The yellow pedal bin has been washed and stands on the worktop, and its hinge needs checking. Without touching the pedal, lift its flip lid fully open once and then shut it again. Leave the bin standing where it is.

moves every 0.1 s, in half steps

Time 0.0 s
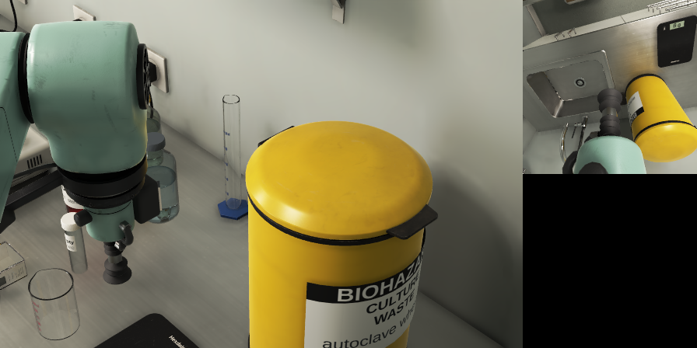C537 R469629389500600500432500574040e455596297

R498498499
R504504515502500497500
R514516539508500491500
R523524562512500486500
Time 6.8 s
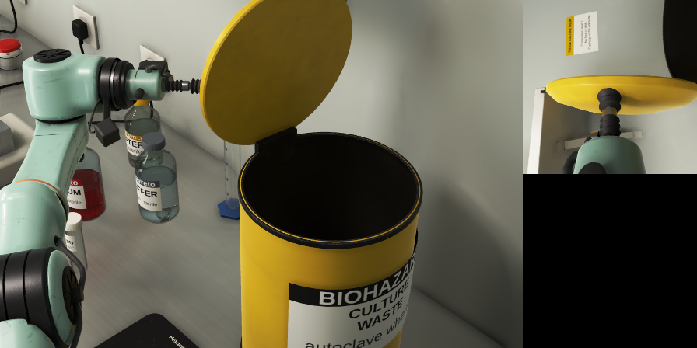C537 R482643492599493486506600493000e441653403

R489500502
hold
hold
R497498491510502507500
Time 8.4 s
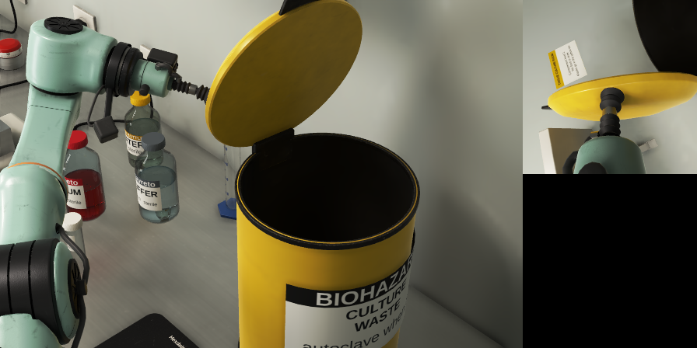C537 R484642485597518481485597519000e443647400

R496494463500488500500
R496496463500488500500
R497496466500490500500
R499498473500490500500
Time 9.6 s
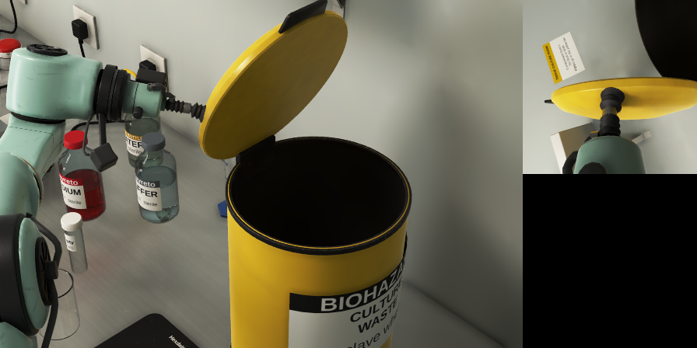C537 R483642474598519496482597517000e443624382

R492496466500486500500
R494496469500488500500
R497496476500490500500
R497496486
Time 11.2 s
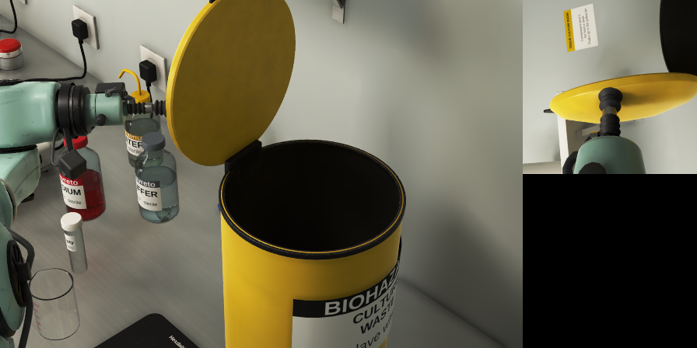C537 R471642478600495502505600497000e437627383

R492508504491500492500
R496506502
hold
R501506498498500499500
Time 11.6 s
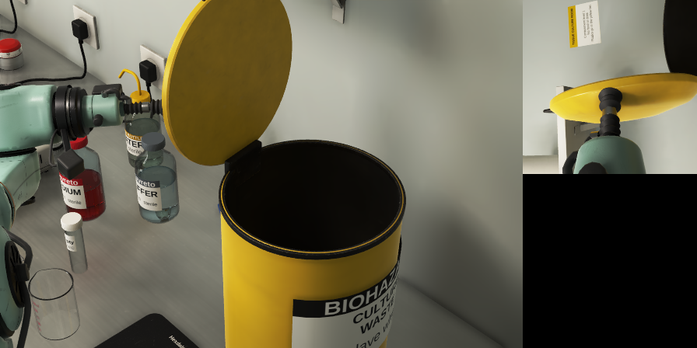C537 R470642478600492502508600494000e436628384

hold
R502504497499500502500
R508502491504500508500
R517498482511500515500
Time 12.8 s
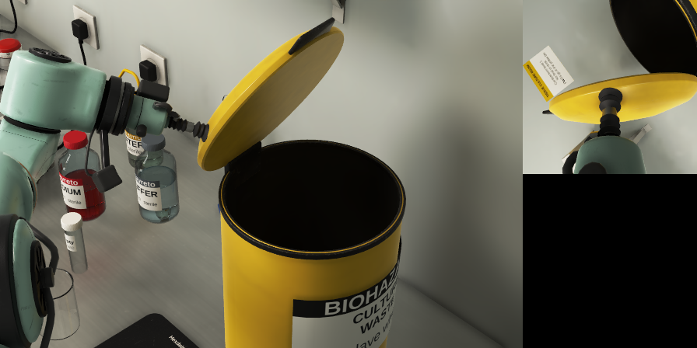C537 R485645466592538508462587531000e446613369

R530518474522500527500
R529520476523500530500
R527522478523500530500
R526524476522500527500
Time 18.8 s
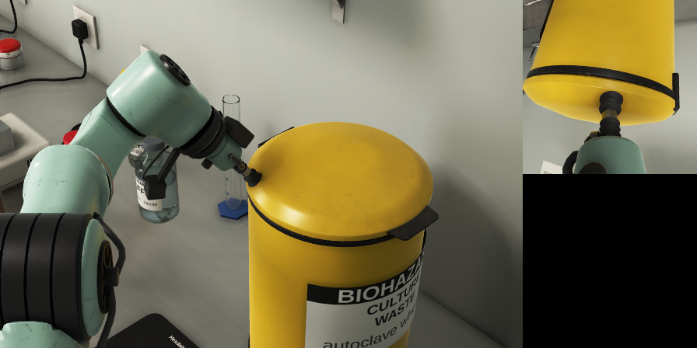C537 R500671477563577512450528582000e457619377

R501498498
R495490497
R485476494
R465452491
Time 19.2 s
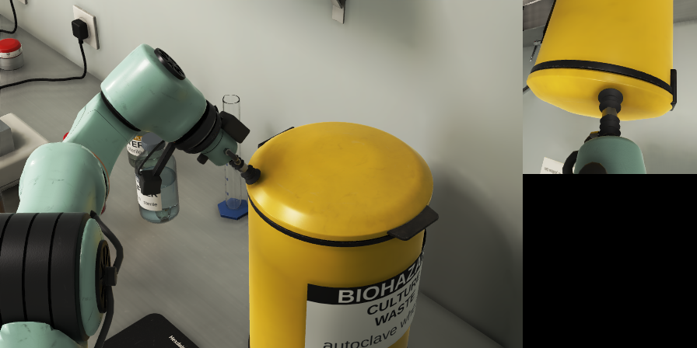C537 R497668477563577512450529582040e456619377

R450432488
R446420487
R450420488
R470450491
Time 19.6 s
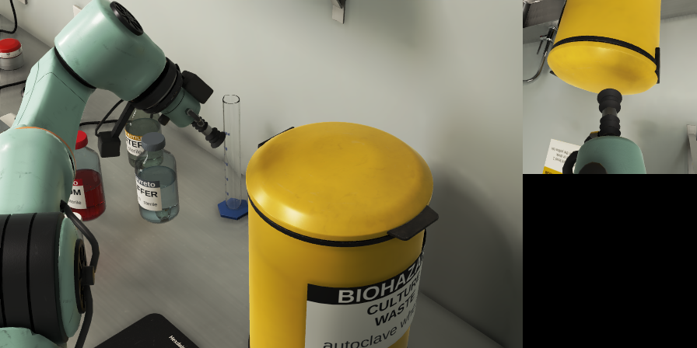C537 R487651475563577512450528582040e452616374

R492482494
hold
hold
hold
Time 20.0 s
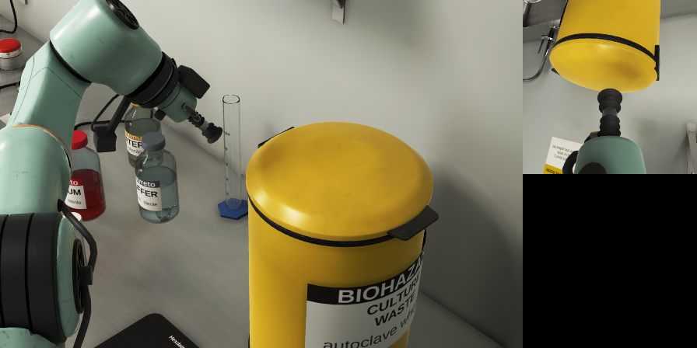C537 R486651475563577512450529582040e452616374

hold
hold
R498498496
hold
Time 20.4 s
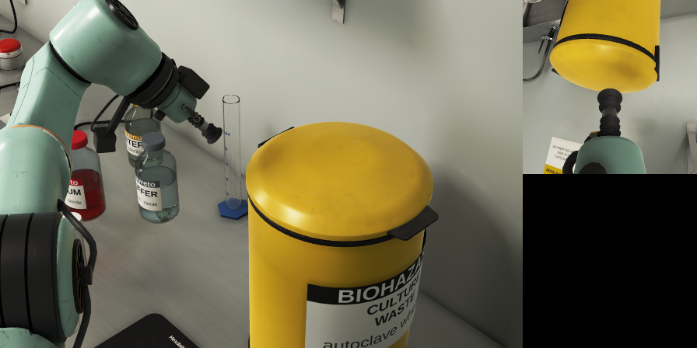C537 R486651475563577512450529582040e452616374

hold
hold
hold
hold
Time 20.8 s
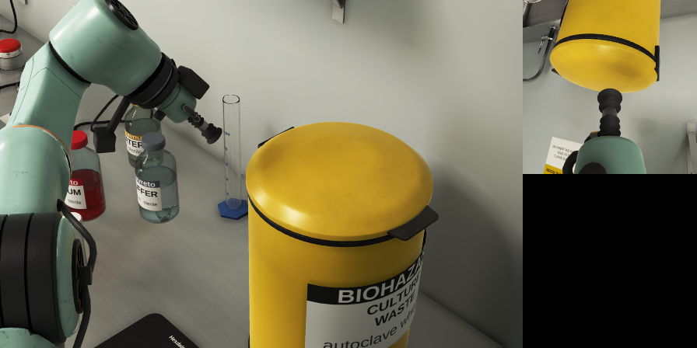C537 R486651475563577512450529582040e452616373

hold
hold
hold
hold
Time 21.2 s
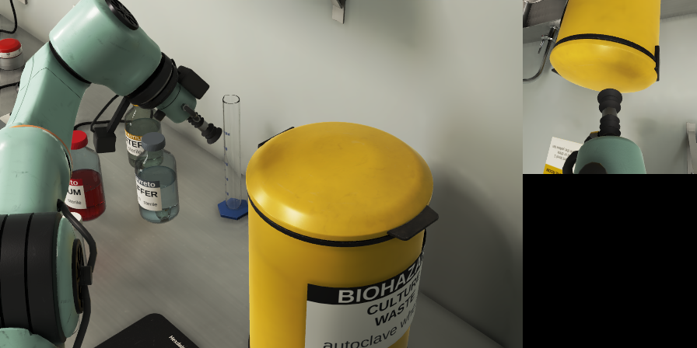C537 R486651475563577512450529582040e452616373

done
